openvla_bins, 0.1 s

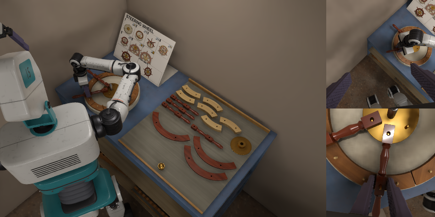R -439 -91 1630, 0 60 80, 30 76 -58, 27. L -630 -236 1153, 12 28 95, 97 -23 -5, 128. Base. Camera 1311, 0 -60 -80

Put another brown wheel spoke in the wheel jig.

129 124 123 128 127 127 54 128 128 128 128 128 128 255 128 128 128
